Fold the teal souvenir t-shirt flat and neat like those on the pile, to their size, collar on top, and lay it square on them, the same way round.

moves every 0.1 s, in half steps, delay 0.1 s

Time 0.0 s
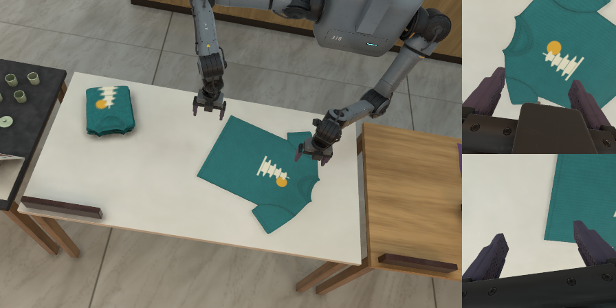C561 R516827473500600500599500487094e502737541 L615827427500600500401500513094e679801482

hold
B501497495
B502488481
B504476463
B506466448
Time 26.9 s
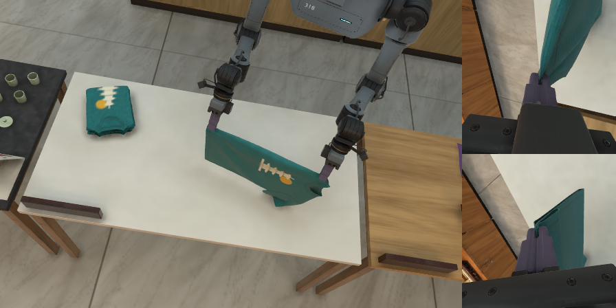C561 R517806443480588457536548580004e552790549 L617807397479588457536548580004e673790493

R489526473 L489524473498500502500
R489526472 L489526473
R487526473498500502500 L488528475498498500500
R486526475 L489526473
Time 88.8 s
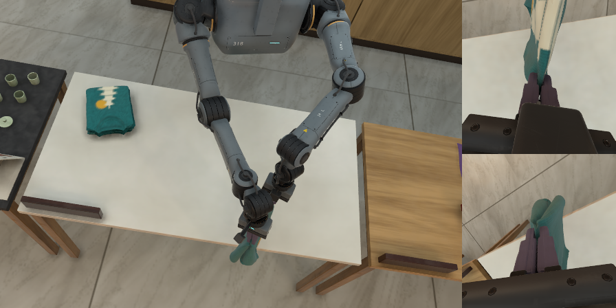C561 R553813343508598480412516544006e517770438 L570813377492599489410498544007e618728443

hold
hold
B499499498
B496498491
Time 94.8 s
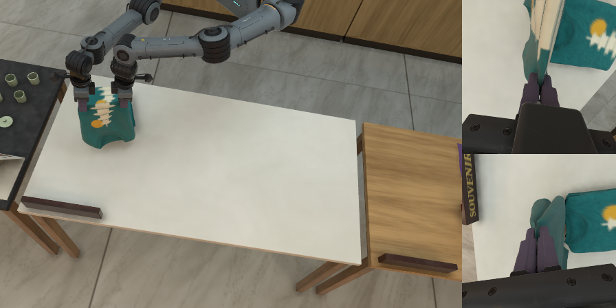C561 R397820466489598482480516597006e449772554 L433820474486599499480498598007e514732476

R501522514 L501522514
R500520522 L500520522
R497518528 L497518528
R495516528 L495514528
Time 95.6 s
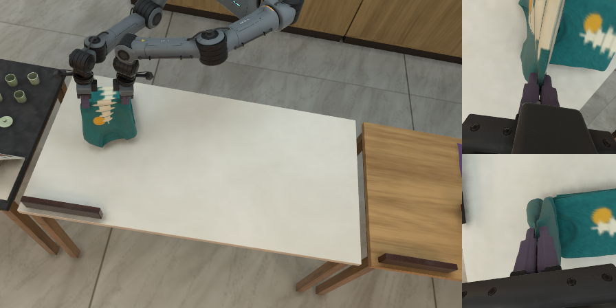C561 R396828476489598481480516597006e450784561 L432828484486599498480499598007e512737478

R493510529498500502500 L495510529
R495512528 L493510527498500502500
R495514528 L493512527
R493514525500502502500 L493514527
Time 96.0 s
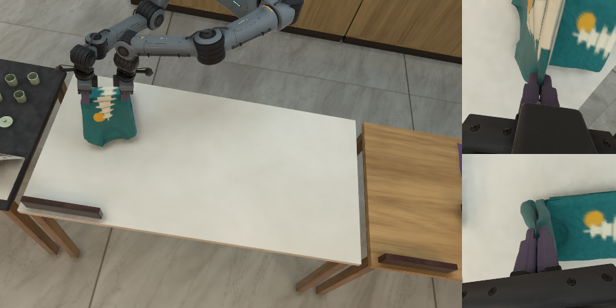C561 R394830483488597480480517596006e452790566 L431830491485599497480500598007e510738480

R493516525498502502500 L493514527498500502500
R493516525498500502500 L495516526
R493516525 L495518526499502504500e492504509
R493518525500500502500 L493516525
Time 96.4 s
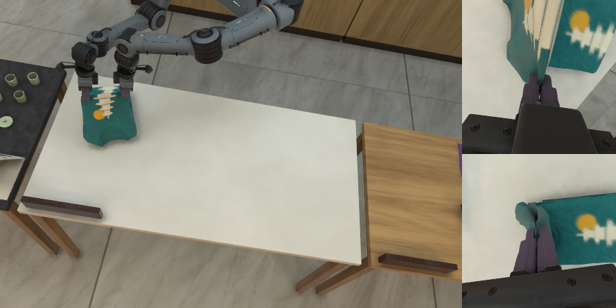C561 R393834489487597479480518596006e453795571 L429834497484599496480501598007e508741483

R493518525 L494518523498500502500
R493520525498502502500 L494520523
R494518523 L493518525500500502500
R494520523500500502500 L494518523500500502500
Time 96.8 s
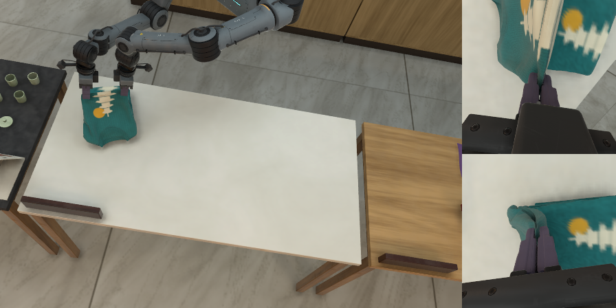C561 R391838494486596478480519596006e454798575 L428838502482598495480502598007e506743487

R494518523500500502500e509522516 L496518524498500502500
R494520523e509522516 L494518523
R496520522498502502500e507516518 L496520522
R494518521 L494518521
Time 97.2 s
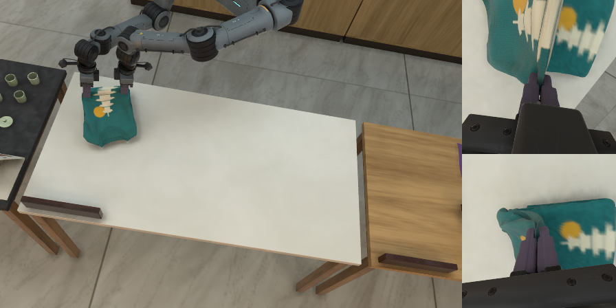C561 R390842499485596477480520596006e456802579 L427842507481598494480502598007e505746490

R494520521 L494520521498502502500
R495520517 L497520518
R495516515 L497516516
R495512513 L496512511
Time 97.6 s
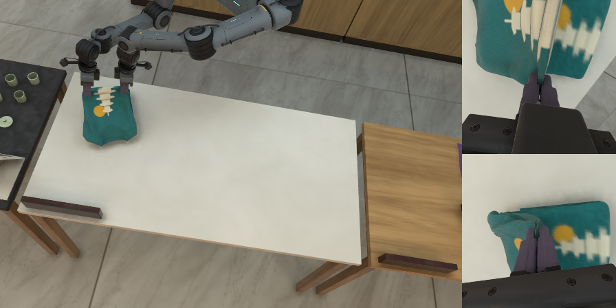C561 R389846503484596477481520596006e457804582 L426846511481598493480503598007e503749494

R498510510498500502500 L496510509
R499508506 L499508508
R499506506 L499504506
hold
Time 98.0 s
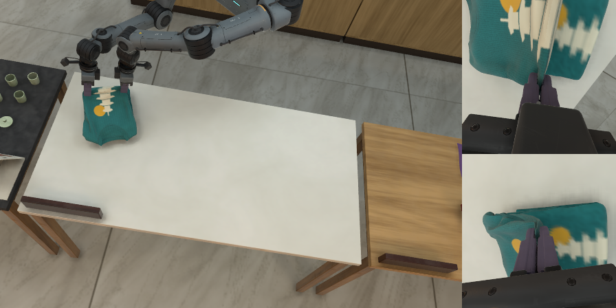C561 R389848505484596476480521596006e458806584 L425849513481598493480503598007e502751496

L500500500
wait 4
R501500496 L502500498 B500500499
R504500491500498500500 L503500494500498500500 B500500497
R507500485 L506500489 B500500494
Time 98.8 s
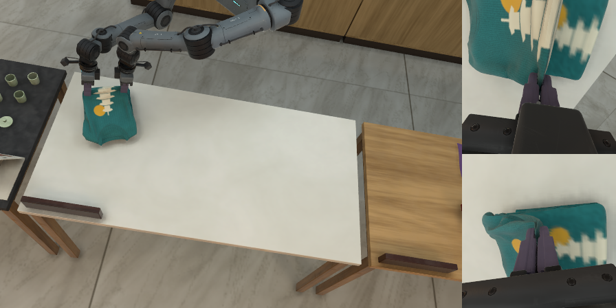C561 R388848505484596476480521596006e458806585 L425849513481598493480503598007e502751496

R510500481500496500500 L509500485500496500500 B500500491
R512500478500496500500 L511500484 B500500489
R513500472500496500500 L512500480500496500500 B500500487
R516500468500494500500 L515498476500494500500e510492478 B500500485
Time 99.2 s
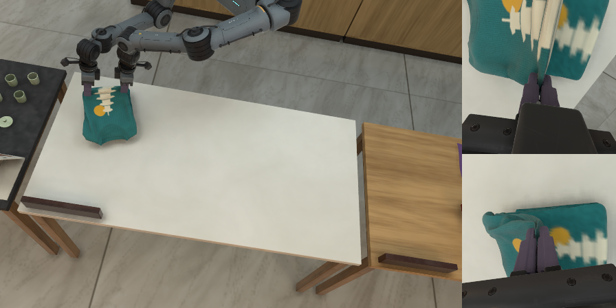C561 R389848505484596476480521596006e458805585 L425849513481598493480503598007e502751494

R519500465500492500500 L515498472500492500500e511490476 B500500483
R520500459500492500500 L518500471500492500500 B500500482
R522500457500492500500 L520502467500492500500 B500500481
R523500455500492500500 L521500465500492500500 B500500479
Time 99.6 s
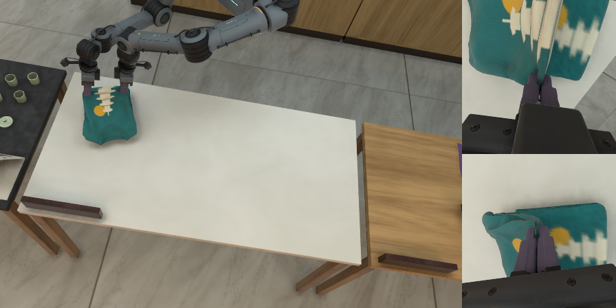C561 R389849505484596476480521596006e457802585 L425849513481598493480503598007e499750491

R523500455500492500500 L523500466500492500500 B500500478
R525498454498492500500 L523500466500492500500 B500500477
R527498452498492500500 L523500464500492500500 B500500477
R525502452500490500500 L523500464500492500500 B500500477
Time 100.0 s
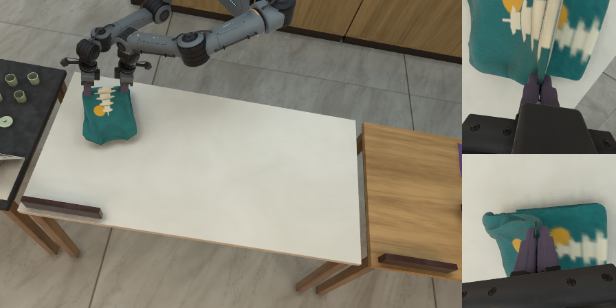C561 R388848505484596476480521596006e457799586 L425849513480598493480503598007e497750486

R523500451500490500500 L523500464500492500500 B500500477
R525498452500492500500 L523500466500492500500e516492470 B500500478
R525498456500492500500 L523500466500490500500 B500500479
R522500457500492500500 L520498467500492500500 B500500479
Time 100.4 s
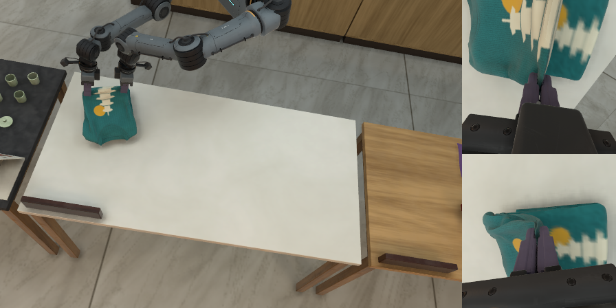C561 R388849505484596476480521596006e456795586 L425849513480598493480503598007e494749482

R520500459500492500500 L518498469500494500500 B500500480
R519500463500494500500 L516500470500494500500 B500500482
R519500465500494500500e506486477 L517500475500494500500 B500500484
R516500470500494500500e506486479 L514500478500494500500 B500500486
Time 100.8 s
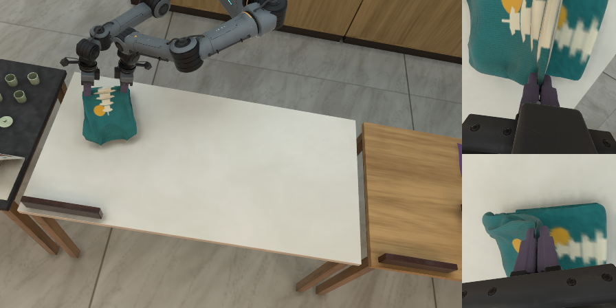C561 R388848505484596476480521596006e456791587 L425849513480598493480503598007e492749479

R513500474500496500500 L512500480500494500500 B500500488
R510500479500496502500 L509500483 B500500490
R509500485 L508500487500498500500 B500500492
R506500489500498500500 L505500493 B500500494
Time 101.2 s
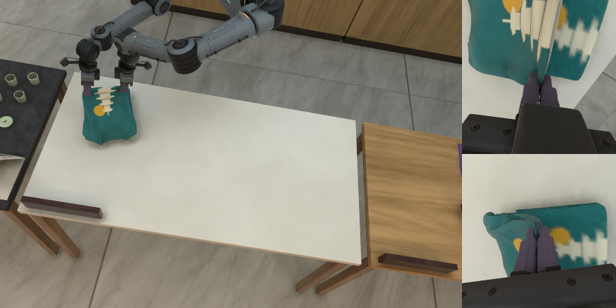C561 R388849505484596476480521596006e457789586 L425849513480598493480503598007e490748477

L503500496
R500500498
hold
hold
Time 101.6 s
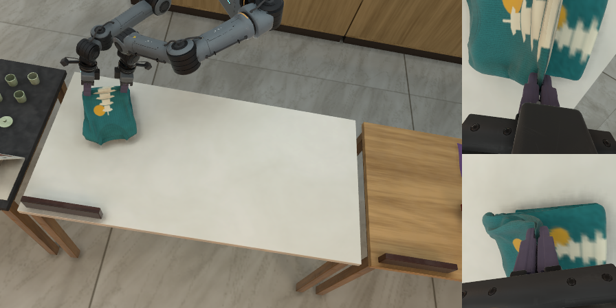C561 R388849506484596476480521596006e457788586 L425849513480598493480503598007e490748476

hold
hold
hold
hold
R500500500
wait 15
R498502502 L500502502
R497504506498500500500 L497504506498500500500
R496506509496502499500 L496508509496500499500
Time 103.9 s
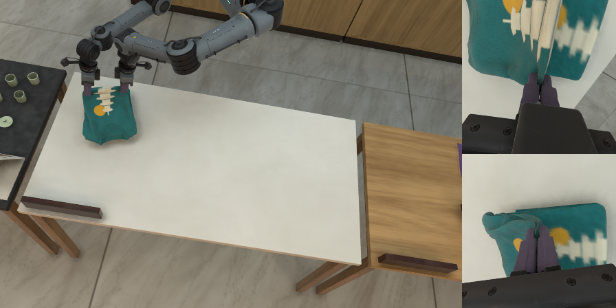C561 R388849506484596476480521596006e457788586 L425849514480598493480503598007e490748477

R495510513496502501500 L497510514496500499500
R495514515494500501500 L497512516496500501500
R495516517494500499500 L495516517494500501500
R494518519492500499500 L494518519494500501500
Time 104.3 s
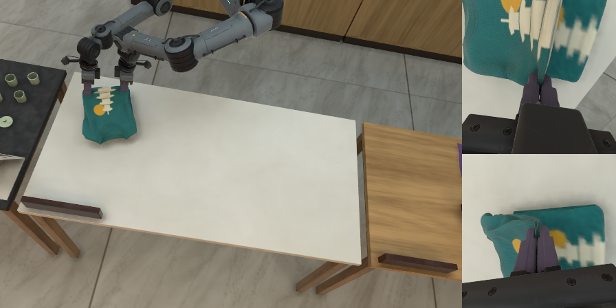C561 R387851509484595472480525595006e458791589 L424851517480597489480507598007e488750480

R494516519492500501500 L494516519494500501500
R494518519492502501500 L495516517494500501500
R495518517494502501500 L494516519494502501500
R495518517494500501500 L497518518494502501500
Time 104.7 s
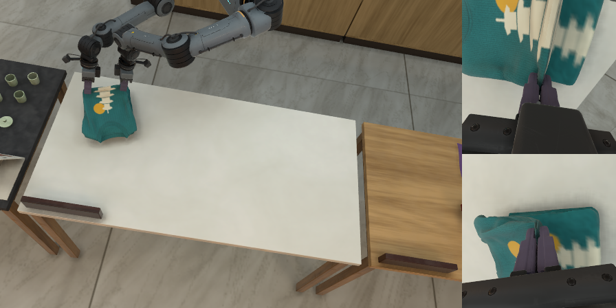C561 R386855513484593467481530593006e460795593 L423855521480597485480511597007e485753487

R495518517492500501500 L497518518494500501500
R495518517492502501500 L495518517492500501500
R495518517492502499500 L495518517492502501500
R495518515492500499500 L495518517494502501500
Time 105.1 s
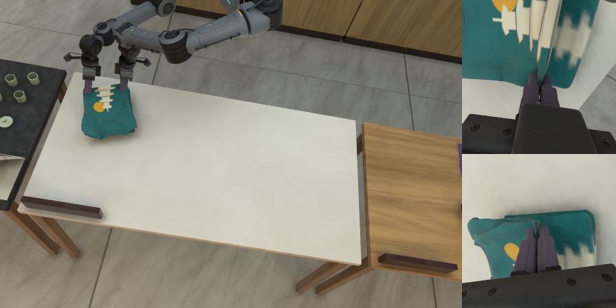C561 R385859517483591462482535592006e461798596 L422859525479596480480516597007e483756494

R495518517492500501500 L495516515493500503500
R497518518492500501500 L497516518
R496518520492500499500 L496518520496500501500
R493516517492500499500 L494516519494502501500
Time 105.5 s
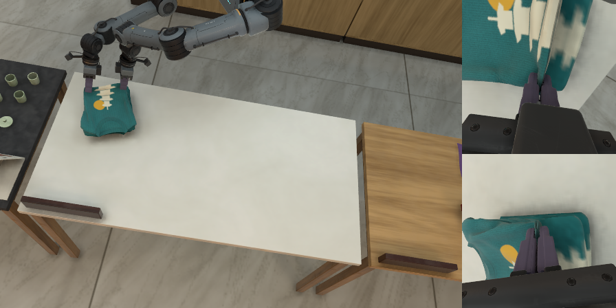C561 R384863520484588456481541589006e462800599 L421863528478595476480520596007e481759501

R495516517494500499500 L495516517494502501500
R497514516494500499500 L497514516
R498512512494500499500 L497510514498500500500
R496508509 L496508509498500500500
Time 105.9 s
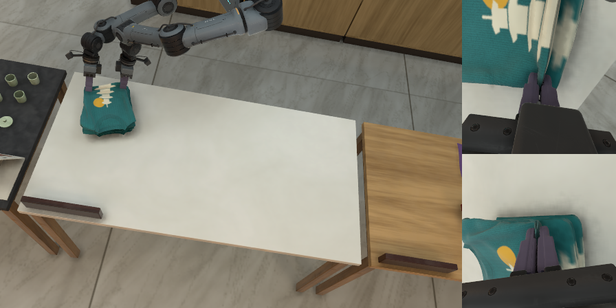C561 R383866524485586452482545587006e462802601 L420867532478594473481523595007e481762508

R497506507498500500500 L499506508e502514511
hold
hold
hold
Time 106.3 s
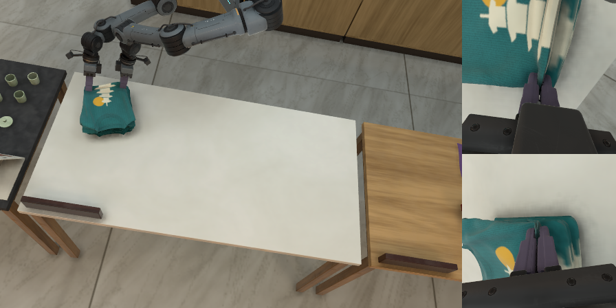C561 R383868525485586451482547586006e462802602 L419868533478593472481524595007e481764510

hold
R500500502 L499502504498500500500
R499502506498500500500 L499502506
R498504510e506504499 L500502510
R499504508498500500500 L500502510498500500500
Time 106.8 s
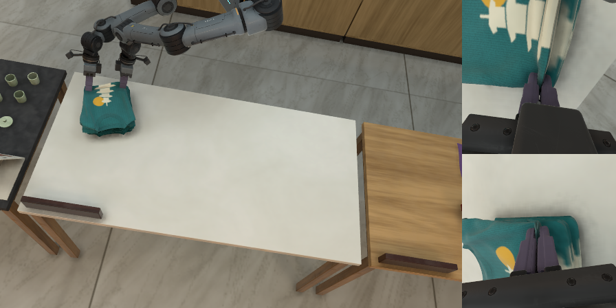C561 R383867525485586450482547586006e462802602 L419868533478593471481525595007e481764512

R501502506 L501504508
R499502508498502500500 L499504506
hold
L500500502
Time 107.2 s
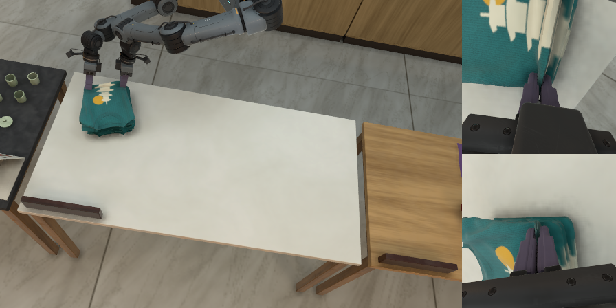C561 R382868527485585449482548586006e463803602 L419868535478593470480526595007e481765514

hold
hold
R499500506500500500513 L499500506500500500512
R498498512500500500524 L498498512500500500523
R497498516 L499498516
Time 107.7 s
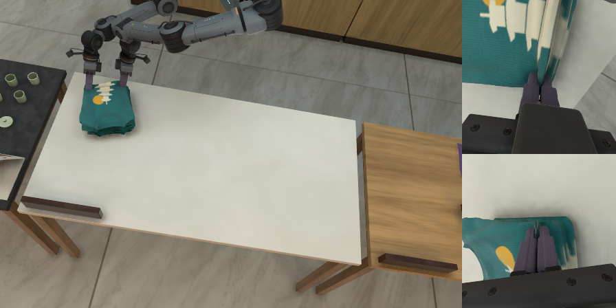C561 R382868528486585449483549586006e463803602 L419868536478593470480526595007e481765515

R497496514500500500528 L499496514500500500527
R497490514 L497490514
R497482516502500500515 L495482515500500500522
R497476516 L495474515502500502500
